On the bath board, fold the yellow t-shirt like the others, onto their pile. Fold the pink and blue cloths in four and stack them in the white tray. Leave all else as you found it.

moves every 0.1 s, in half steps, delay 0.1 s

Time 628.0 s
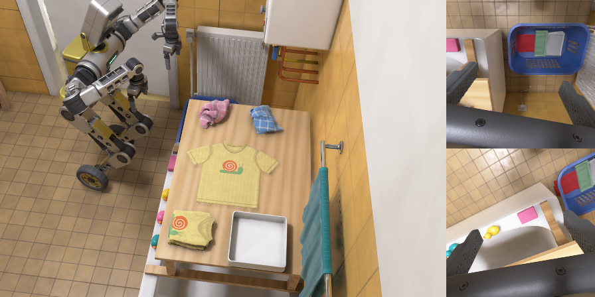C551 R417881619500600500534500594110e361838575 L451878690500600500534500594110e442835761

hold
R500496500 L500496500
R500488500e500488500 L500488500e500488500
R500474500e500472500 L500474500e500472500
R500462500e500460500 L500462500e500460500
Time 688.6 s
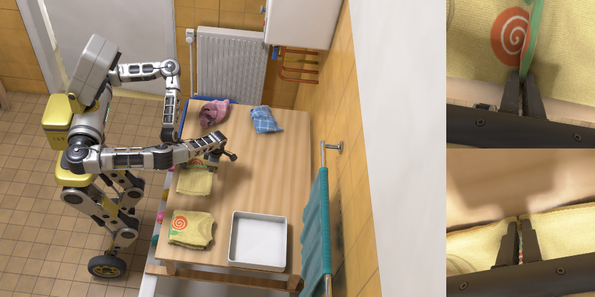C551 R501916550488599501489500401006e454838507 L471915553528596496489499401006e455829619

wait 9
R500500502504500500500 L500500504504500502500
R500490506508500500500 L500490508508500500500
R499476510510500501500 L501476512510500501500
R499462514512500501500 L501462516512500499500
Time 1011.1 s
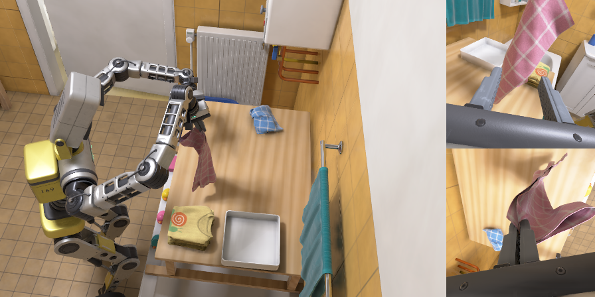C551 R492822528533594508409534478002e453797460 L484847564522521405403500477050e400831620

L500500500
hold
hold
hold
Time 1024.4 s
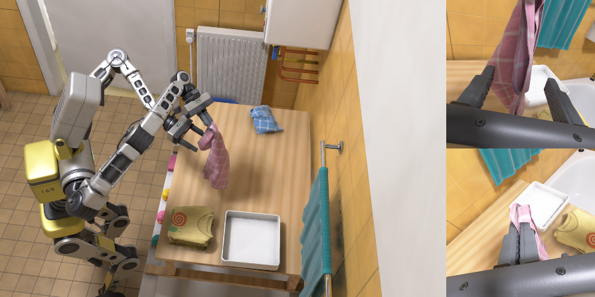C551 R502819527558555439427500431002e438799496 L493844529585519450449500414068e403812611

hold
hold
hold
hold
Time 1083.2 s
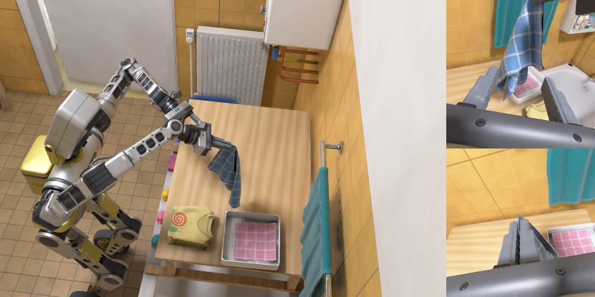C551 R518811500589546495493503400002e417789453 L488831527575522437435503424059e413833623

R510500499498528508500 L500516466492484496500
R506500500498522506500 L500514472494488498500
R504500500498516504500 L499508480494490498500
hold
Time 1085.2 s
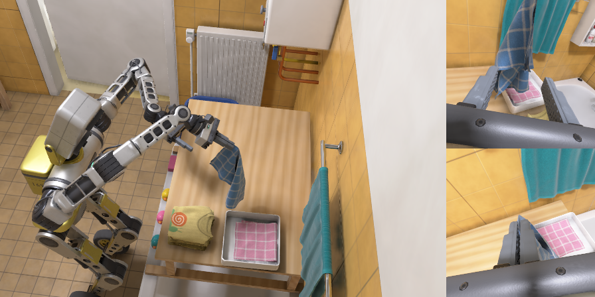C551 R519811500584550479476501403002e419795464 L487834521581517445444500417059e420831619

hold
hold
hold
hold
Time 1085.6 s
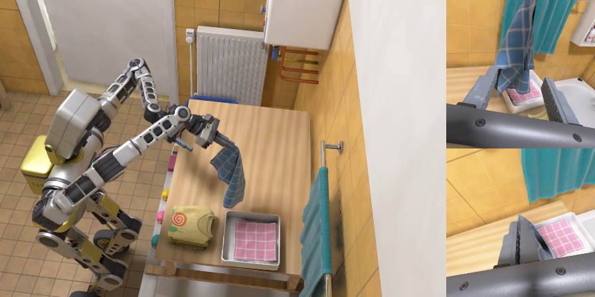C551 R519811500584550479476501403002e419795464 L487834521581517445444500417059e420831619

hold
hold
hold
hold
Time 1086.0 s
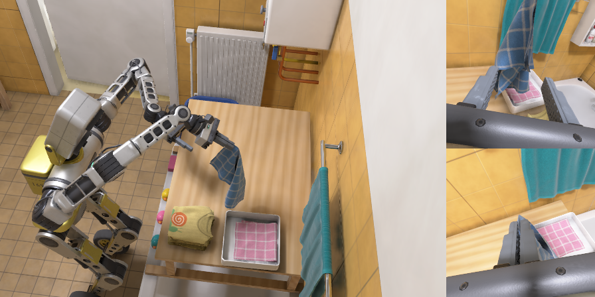C551 R519811500584550479476501403002e419795464 L487834521581517445444500417059e420831619

hold
hold
hold
hold
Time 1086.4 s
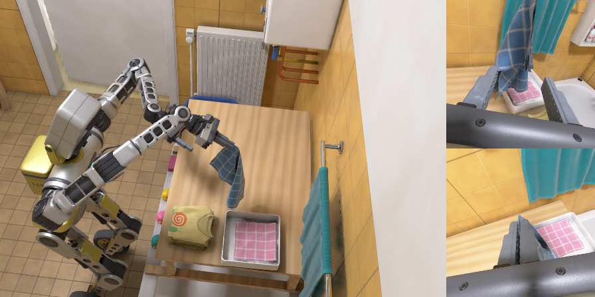C551 R519811500584550479476501403002e419795464 L487834521581517445444500417059e420831619

hold
hold
L502504492498498500500
L507510482496498500500
L514516471494496500500
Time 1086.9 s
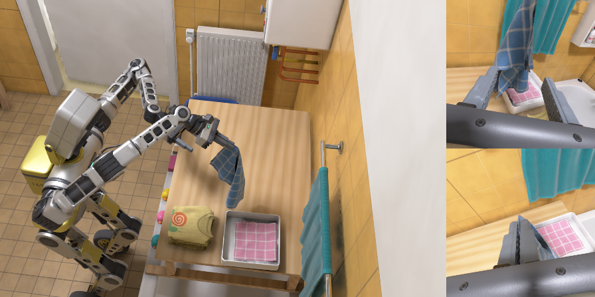C551 R519811500584550479476501403002e419795464 L488835519582516445444499417059e423830618

L518518467490492499500
L520518465490492497500
L522516467490494497500e548518463
L518510473492496500500e540538472
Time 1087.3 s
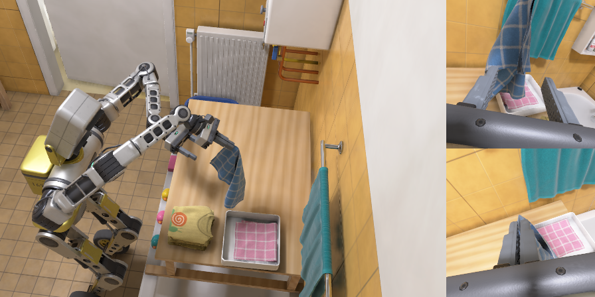C551 R519811500584550479476501403002e419795464 L492838511585512448449494414059e433832611

L515506483494496500500e531564480
L511504483e528588476
L511504485498498498500e524606471
L521506487496498500500e518608461
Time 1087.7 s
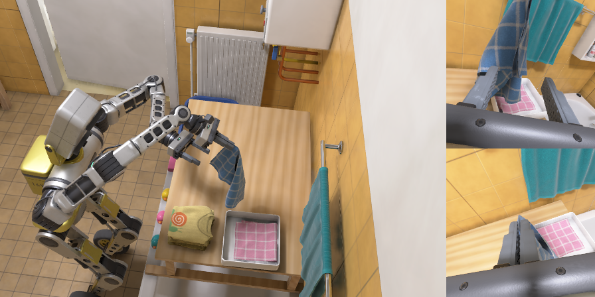C551 R519811500584550479476501403002e419795464 L495839507586510449450491414059e439849605

L531506486498498500500e515608453
L537506482e513598443
L539506480e510590432
L537504484e508568440
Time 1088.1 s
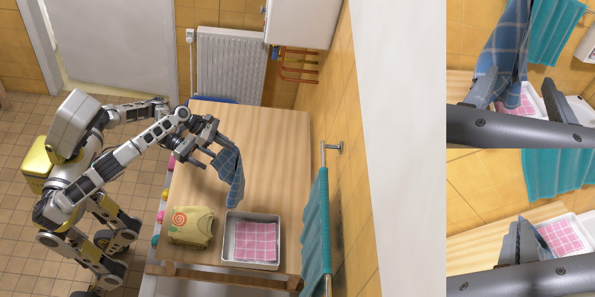C551 R519811500584550479476501403002e419795464 L502841504586510450451491414059e442870593

L529502488e506536460
L516500493
L506498496
hold
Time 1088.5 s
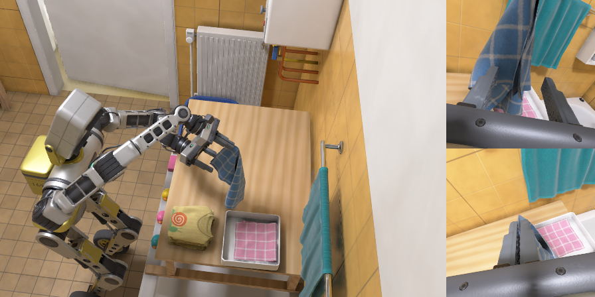C551 R519811500584550479476501403002e419795465 L506841502586510450451491413059e443874588

hold
L500500500500500500460
L500500500500500500460
L500500500500500500460
L500500500498500500480
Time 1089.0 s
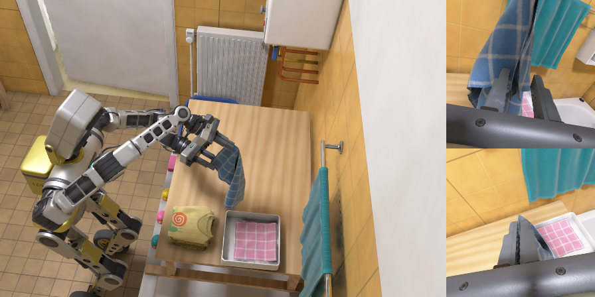C551 R519811500584550479476501403002e419795465 L506841502586510450451491413019e443874588

hold
L500500500500500500500
hold
hold
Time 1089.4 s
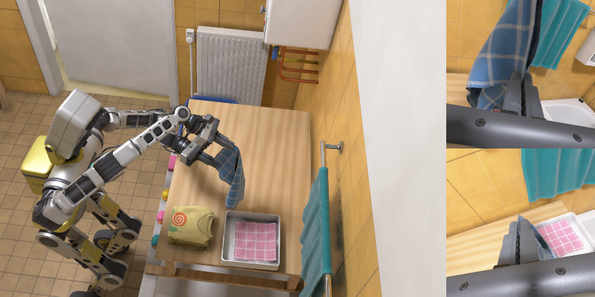C551 R519811500584550479476501403002e419795465 L506841502586509450451490413002e443874588

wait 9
R498496492504504500500 L498496498504502500500
R497492482510508501500 L498492498510504501500
R494488472516512501500 L496488496518506499500
R492488465522514501500 L496484494524508499500
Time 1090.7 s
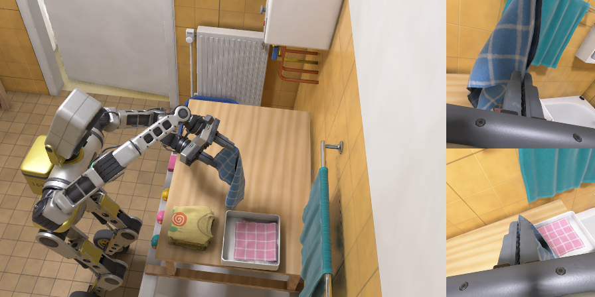C551 R519810497583551478472505404002e419794462 L506840501585512449449495414002e444871588

R492490461524514501500 L496482494526510500500
R494490462524514501500 L496484494524512499500
R492492463522516501500 L496484492524512499500
R492494463522516501500 L498482492524510499500
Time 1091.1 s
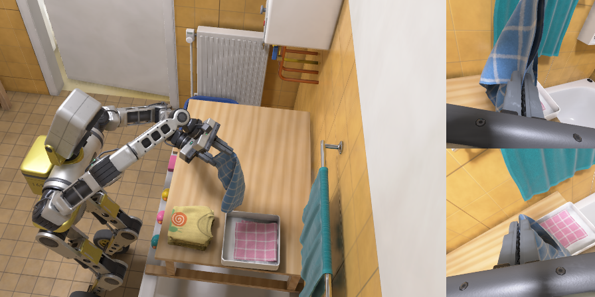C551 R517807489581555479462521410002e418791456 L505836500581521446443510419002e447863589

R492494461522516501500 L498482492526510500500
R490496461524514501500 L496484492526510500500
R490498463524514501500 L496484492524510499500
R490500465524514501500 L499484490524512497500
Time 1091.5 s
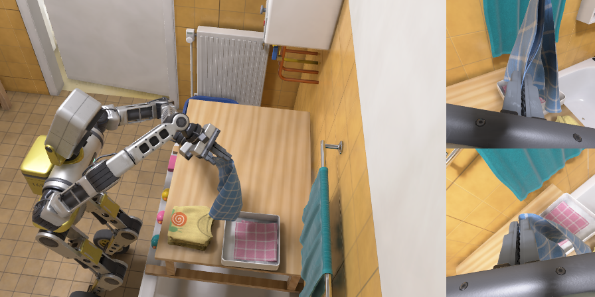C551 R515806481578559480452535420002e416789448 L505833498577531445437526426002e450855587

R490500465524516501500 L501484490524512497500
R490502465524516501500 L501484490524510499500
R490504467522514503500 L499484490524510499500
R490504467522514503500 L499486490524512497500
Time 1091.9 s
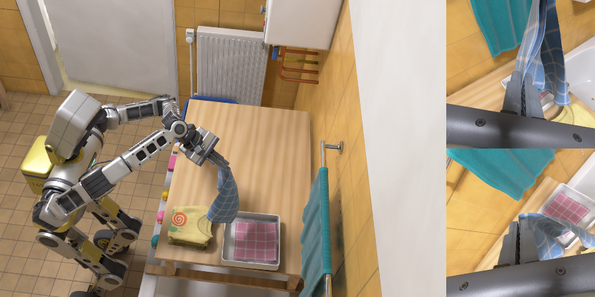C551 R513807474575563482444548433002e415787441 L504829496573539445432539438002e453848584

R490504467524514501500 L501486490524512497500
R488506467524514501500 L501486488524510497500
R488508467524514503500 L499484486524510497500
R488510469524514503500 L501486486524512497500
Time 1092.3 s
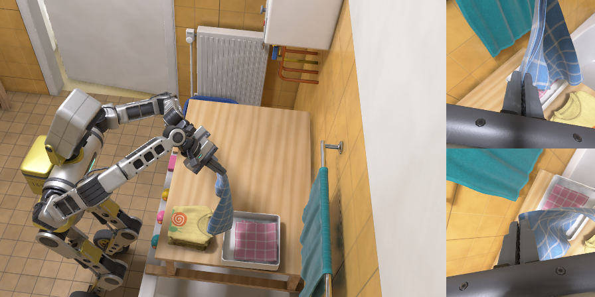C551 R510808467573567486437558448002e413787433 L504826494570548447428550451002e455841580

R490512471524514503500 L501486488524512499500
R490512471524514503500 L501488486524512497500
R488514471524514503500 L501488484524512497500
R488516471524514501500 L501488484524512497500
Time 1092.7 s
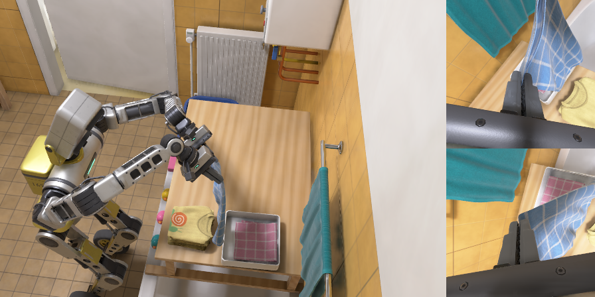C551 R508810461570571491431564466002e411787425 L505823491566556450426559468002e456834574

R488514473524514501500 L501488484524510497500
R487516475524514503500 L503490482524510497500
R487516475524512503500 L503490482524512497500
R487518475524512503500 L501490482524512497500
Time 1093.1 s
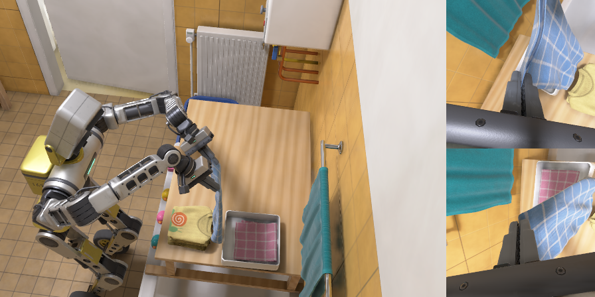C551 R505814455568573496428567485002e408788417 L505821487563563456425565485002e457827568

R487520477524512503500 L501490480522512497500
R487520479524512503500 L501492480522512497500
R491516481520510501500 L501496484518510497500
R493512488514508501500 L501496488514508499500
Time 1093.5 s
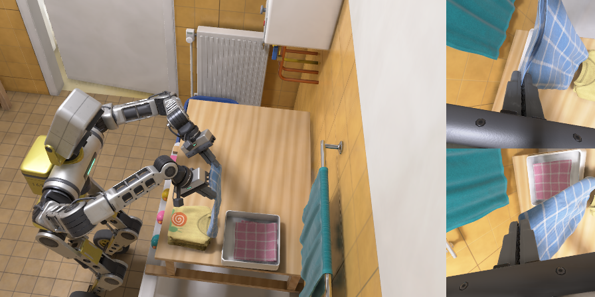C551 R502818450567574504426567503002e405791410 L505819483561569461426567503002e456822561

R496506494 L502498494
hold
R500500500
hold
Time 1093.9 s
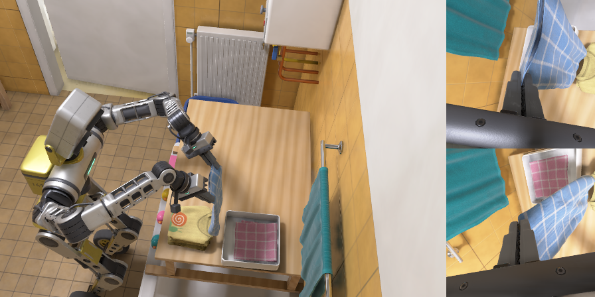C551 R502819449567574505426567508002e405791409 L505819482560571463426567508002e456821559

hold
hold
hold
hold
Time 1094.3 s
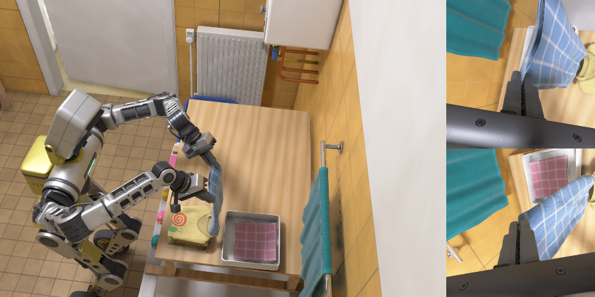C551 R502819449567574505426567508002e405791409 L506819482560571463426567508002e456821559

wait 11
R502500500500502500500 L502500500
R504500498498504500500 L504500498498502500500
R506498496 L508502496498504500500
R508496496496504500500 L512502497496504500500
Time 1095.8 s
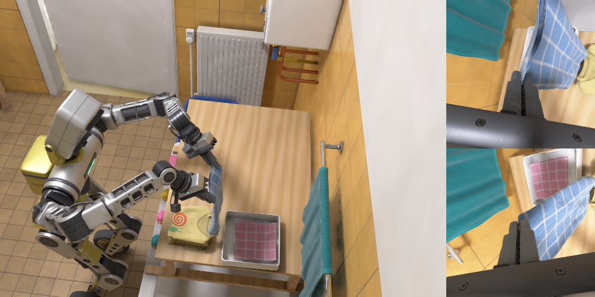C551 R502819449567574503426567508002e405791410 L506819482560570462426567508002e456821559

R508498496496504502500 L512502497496504500500
R508498498496506502500 L512502499496504500500
R506498496 L510502499496504500500
R504500498498502500500 L508502498
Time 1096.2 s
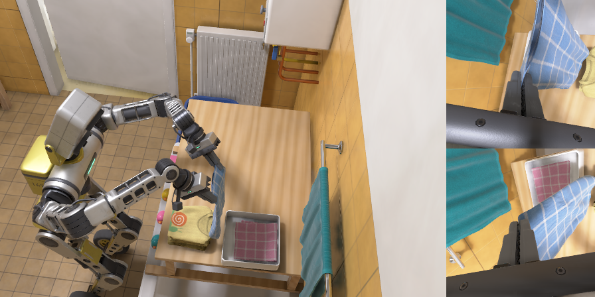C551 R504818448567574499426567509002e407790412 L509820481558569457427567508002e456823560

R502500498
hold
hold
hold
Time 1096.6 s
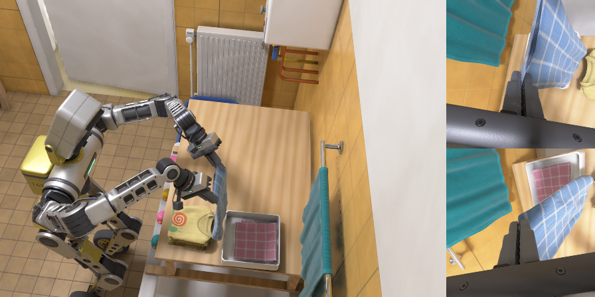C551 R504818448567574498426567509002e407790413 L509820481558569457427567508002e457823560

hold
hold
hold
hold
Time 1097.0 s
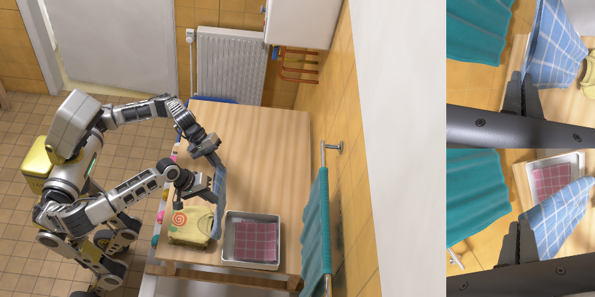C551 R504818448567574498426567509002e407790413 L509820481558569457427567508002e457823560

R500504500 L500502500
R500514500e498510504 L500514500e500512500
R500532500e498528504 L500532500e500530500
R502544500e500542502 L502544500e500544500
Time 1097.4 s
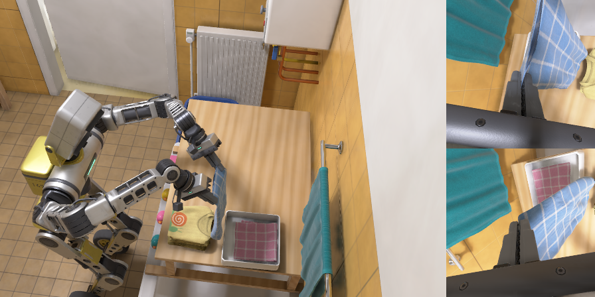C551 R504823448567574498426567509002e406793413 L509824481558569457427567508002e457826560

R502546500e500544500 L502546500e500546500
R500542500e500542500 L500542500e500542500
R498530500e500534500 L498530500e500532498
Re500516500
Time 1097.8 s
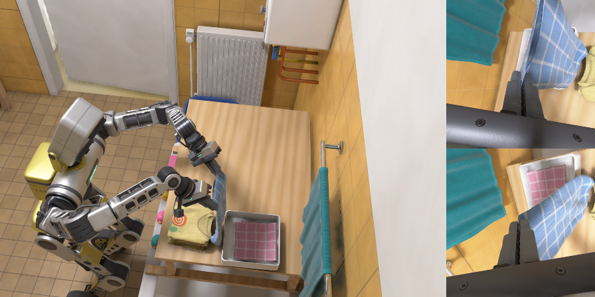C551 R504831448567575498426567509002e406802413 L510832481558569457427567508002e457835560

hold
L500500500
hold
hold
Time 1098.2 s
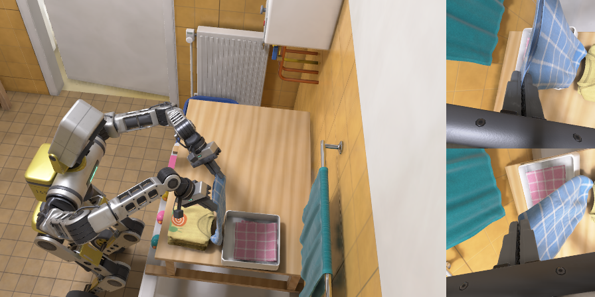C551 R504830448567574498426567509002e406802413 L510832481558569457427567508002e457835560

hold
hold
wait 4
R508502498498502498500 L508502498
R516506497498502496500 L516506497498502498500
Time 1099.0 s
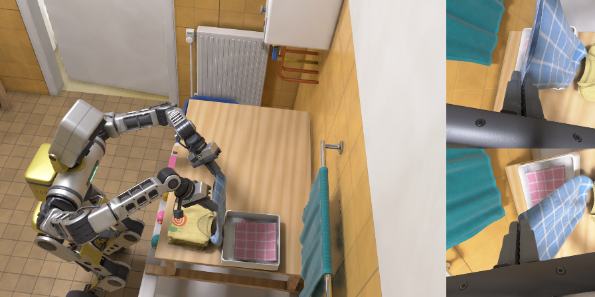C551 R505831448567574498426567509002e407802413 L510832481559569457427567508002e457835559

R526512496498500494500 L526510496498502496500
R532514494500500492500 L534512494498500494500
R535514492498500492500 L537514492498500492500
R535514492498500492500 L536516494498500492500
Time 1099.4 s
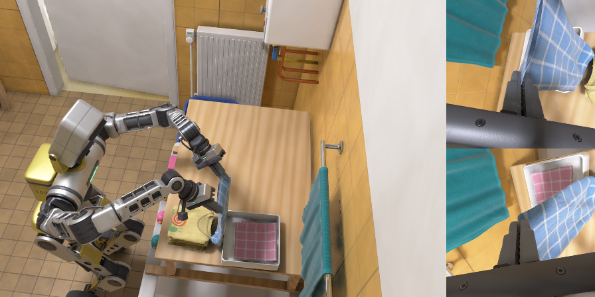C551 R510833447570571497429570509002e410804414 L516834479560567456429570508002e457837558

R534516494498500492500 L534516496498502492500
R534518496498500492500 L534516496498502492500
R532518496498502492500 L532518496500500492500
R530518496498502492500 L532520496500500492500
